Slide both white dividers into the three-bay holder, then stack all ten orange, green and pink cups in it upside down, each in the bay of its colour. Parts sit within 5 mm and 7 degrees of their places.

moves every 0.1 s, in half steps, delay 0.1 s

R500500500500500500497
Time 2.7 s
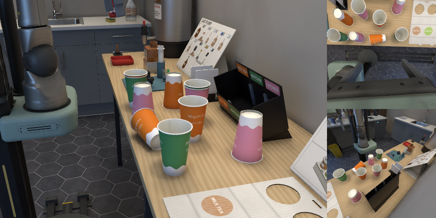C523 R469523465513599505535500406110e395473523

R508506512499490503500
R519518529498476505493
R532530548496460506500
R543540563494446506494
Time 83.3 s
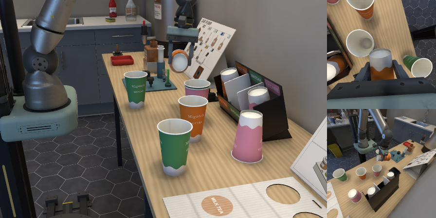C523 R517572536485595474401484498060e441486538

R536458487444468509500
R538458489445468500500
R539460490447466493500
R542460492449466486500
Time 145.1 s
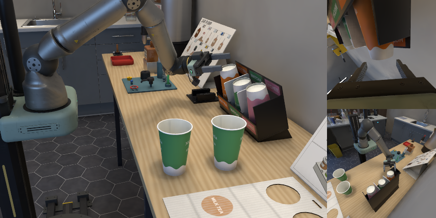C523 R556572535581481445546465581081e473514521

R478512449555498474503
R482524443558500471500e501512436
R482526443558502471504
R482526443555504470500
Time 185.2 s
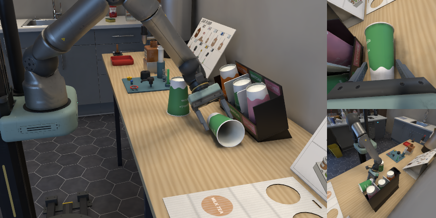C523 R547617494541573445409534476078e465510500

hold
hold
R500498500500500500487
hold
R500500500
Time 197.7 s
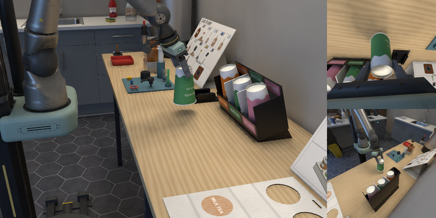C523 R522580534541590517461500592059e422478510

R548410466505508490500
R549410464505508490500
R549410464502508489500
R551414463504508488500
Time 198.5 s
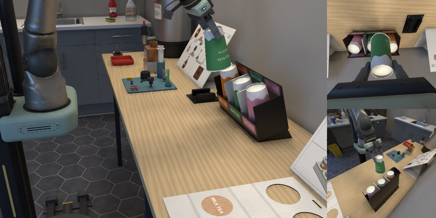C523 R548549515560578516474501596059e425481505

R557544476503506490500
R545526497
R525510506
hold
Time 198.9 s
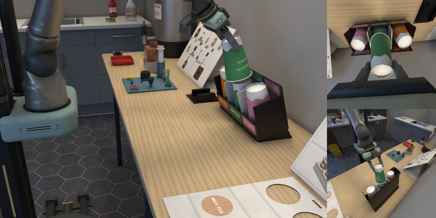C523 R558555512563576515476500597059e434485501

hold
hold
R505518502
R512536504502500499500
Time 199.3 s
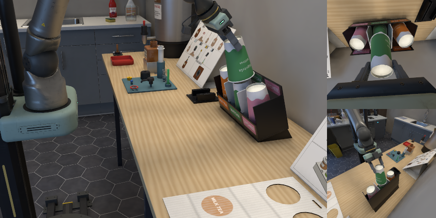C523 R559556512564576515476500597059e435486501

R521556505
R523568505
R524570507
R521564505
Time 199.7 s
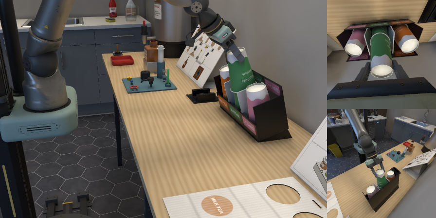C523 R563569513564576516476499597059e443491498

R517548505
R510530503
R504512501
R502506499500500500515
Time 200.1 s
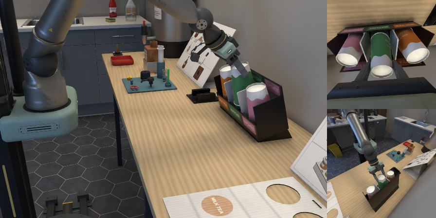C523 R566578514564575516476500597059e448494498

R500502500
hold
hold
hold
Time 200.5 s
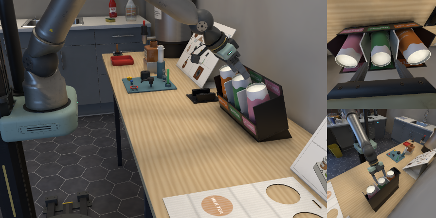C523 R566578514564575516476500597074e448494498

hold
R490482497
R479464495501500502506
R458454489500500506500
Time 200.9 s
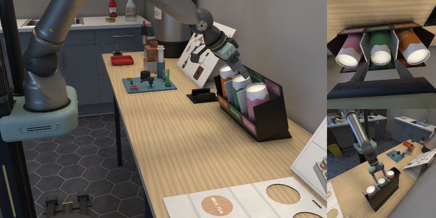C523 R564574514563576516476499597080e445492498

R440454485496500512514
R421468481493500522500
R414486479493500528506e454472514
R430498482494500525500e467482508
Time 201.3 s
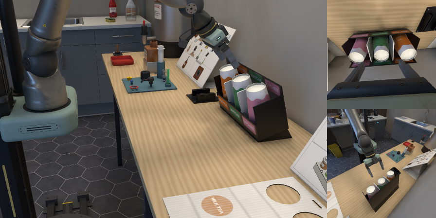C523 R550567510554583513476500597100e433484501

R451500488496500518500
R475500496498500511500
R492500496
hold
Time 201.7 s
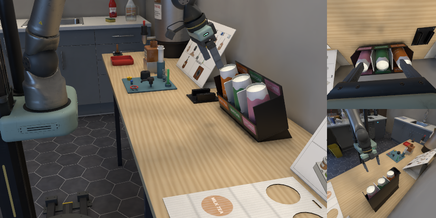C523 R541567508544589511476500597100e430483502

hold
hold
hold
hold
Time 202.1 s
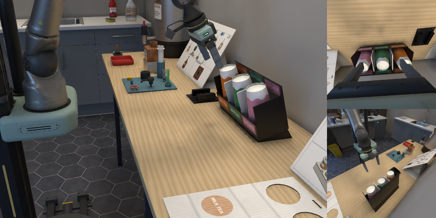C523 R541567508544589511476500597100e430483502

hold
hold
hold
hold
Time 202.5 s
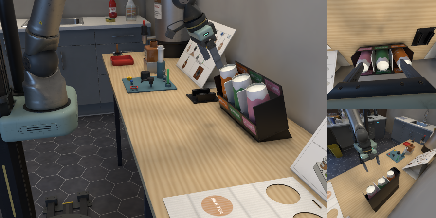C523 R541567508544589511476500597100e430483502

done
